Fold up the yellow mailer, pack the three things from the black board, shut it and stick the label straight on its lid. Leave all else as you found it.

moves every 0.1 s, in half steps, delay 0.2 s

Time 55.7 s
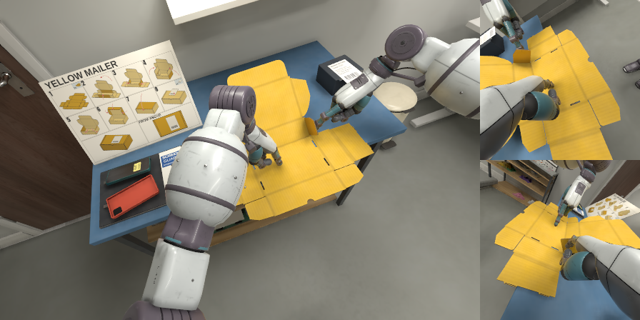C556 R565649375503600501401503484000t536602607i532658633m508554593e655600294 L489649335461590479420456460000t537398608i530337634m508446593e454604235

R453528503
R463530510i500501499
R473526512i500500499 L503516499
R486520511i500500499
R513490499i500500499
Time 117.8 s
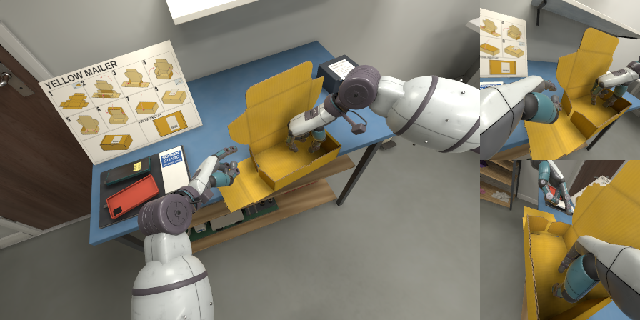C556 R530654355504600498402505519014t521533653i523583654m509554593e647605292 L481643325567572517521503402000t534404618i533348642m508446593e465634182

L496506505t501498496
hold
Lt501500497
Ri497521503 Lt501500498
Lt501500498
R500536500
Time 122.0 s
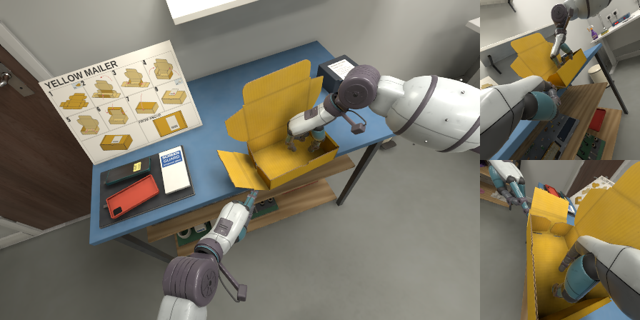C556 R530654356504600498402504519016t521533653i522586655m509554593e647605292 L481661302514593534462537415000t537398608i531349643m508446593e443618151

Ri498512502 L495480531493520501500i505494495
Ri499511501 L495486531492520503500i505499499
L493488530492520503500i503506505
Ri499511501 L493490532492520503500i501506505
Ri499510502 L492492534495524502500i498506504
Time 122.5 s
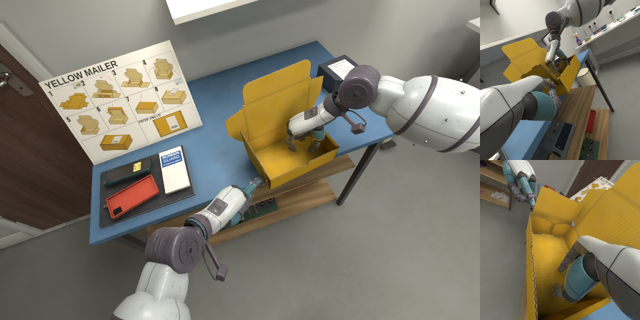C556 R529654356504600498402504519016t521533653i522585656m509554593e646605292 L480655307517595526447531421000t537398608i535343638m508446593e435612164

L488494536495528502500i494506503
Ri499509501 L467486540501532498500i493502501
Ri499509501 L446474539503532493500i493498498
Ri499508501 L427456536507532490500i497493495
L425440531504528491500i502491494
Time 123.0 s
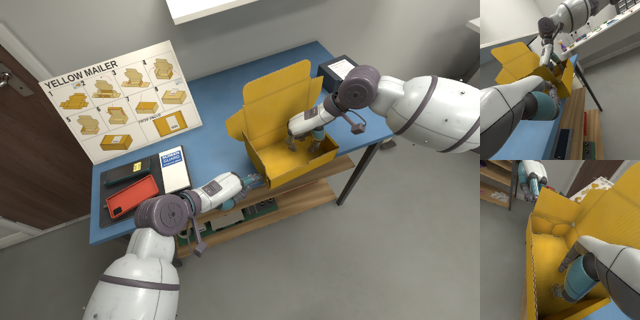C556 R529654356503600498402504519016t521533653i522585655m509554593e646605292 L478652315520596519430528434000t537398608i530354646m508446593e433609179

L441426520501518498500i507493496
Ri499507501 L465418511496508505500i512494496
L485414504492502509500i512494496
L496416505491500511500i509494496
Ri499506502 L499448506i500494495
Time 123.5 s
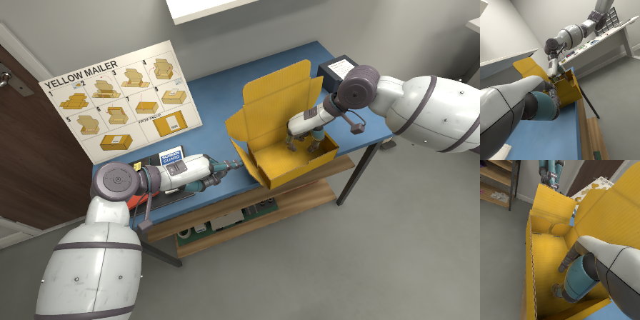C556 R529654356503600498402504519015t521533653i523584655m509554593e646605292 L464636320527595518420532450000t537398608i534349643m508446593e429603190

L499482506i493502501
Li492503502
R506538496i499505501 L496504505i495503503
hold
R506538496 L489506504502502496500t489547540i488537514
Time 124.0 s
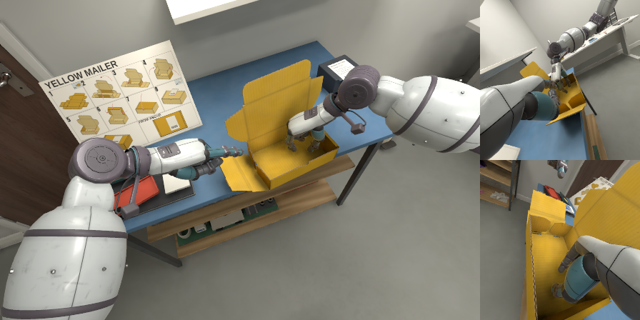C556 R529654356503600498402504519015t521533653i523584656m509554593e646606292 L463624320522597514418526449000t537398608i535345641m508446593e426597193

L473512506505508489500t485567546i488536513
Ri500504501 L457518507508512482500i492527508
L452522510511514481500i498512501
Ri500503500 L463528510510510482500t498520501i500510500
L480538506507506484500t499523500i500510500
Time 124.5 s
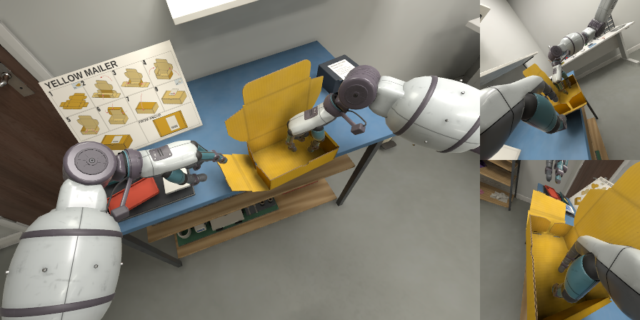C556 R529654356503600499402503519016t521533653i522584655m509554593e646606292 L459625320529594516418533454022t524456652i522381655m508446593e427599194

L492546503506502485500t499517500i500510500
Ri500503501 L495548502506500487500t500506500i500510500e514520498
L493546501505500489500t500496500i500510500
Ri500502501 L494548504506500487500t500491500i500510500
L506552507506500487500t500489500i501511500
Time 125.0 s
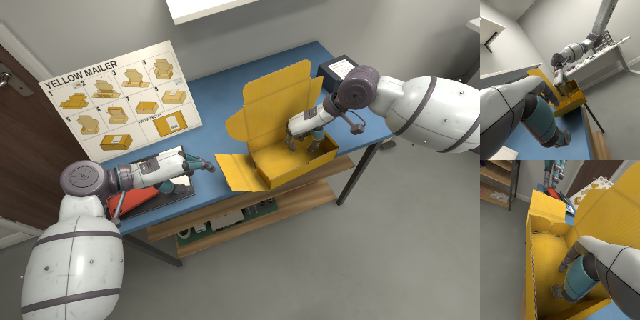C556 R529654356503600498402504519015t521533653i523584654m509554593e646606292 L454634321543588521421548461041t522483654i522398655m508446593e431604196

R506538496 L520556513504500491500t500490500i501511500
Ri500502501 L535546520502500495500t500491500i501511500
Ri500502502 L540524522t500497499i500504499
Ri500502502 L544504524t501486497i502514497m500500497
L545496522t500499500i500502500m501500500
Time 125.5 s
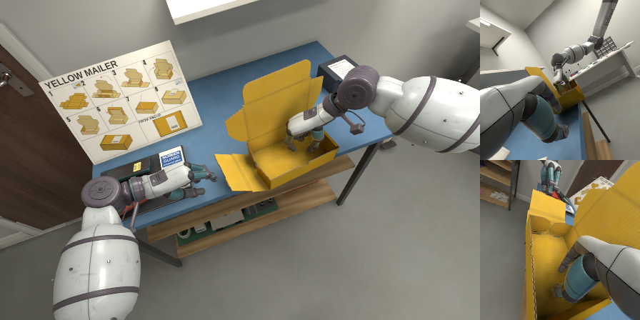C556 R529654356503600499402504519015t521533653i523584654m509554593e646606292 L457645323551582525426557464018t521469654i523415655m508446593e438610198

Ri500502501 L545492522501500498500t500494499i500505499m500500499
L540480522502500496500t501485496i502514496m500500497
L538468523502500496500t499503500i499496501m500500501e503500508
L538464523502500496500t499508502i498490503e501498507
Ri500502500 L544466524502500495500i498485504e507504510
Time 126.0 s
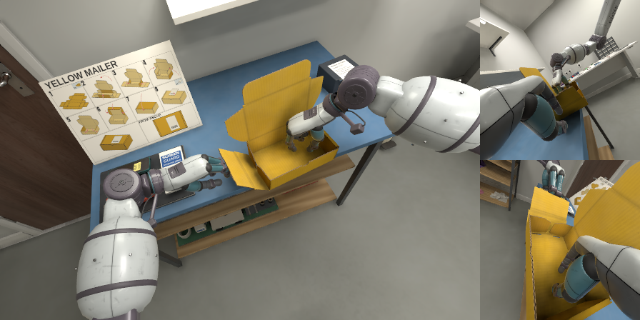C556 R529654356503600499402503519015t521533653i523583655m509554593e646606292 L469643328552581525427558464000t522457651i524427652m508446590e441613201

L551472527504500491500i499492502e518512514
L551482527504500491500i499498500
L540496524
L529504519502500496500i500501499
L526508516
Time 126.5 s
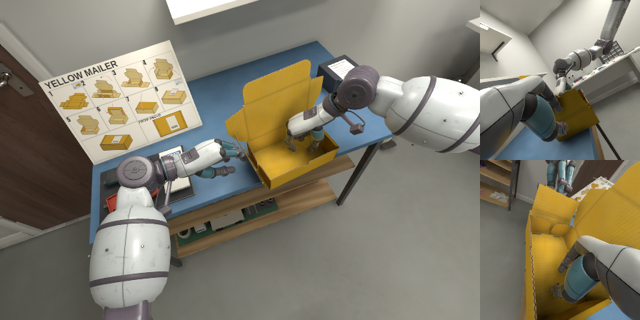C556 R529654356503600498402504519015t521533653i523583655m509554593e646606292 L480634333556578527430563466014t521465653i523416656m509446593e444614204

Ri500501501 L531510518502500496500i500501500
L539512521502500495500
L542516523501500498500
L540522522494500508500
L531522518489500521500
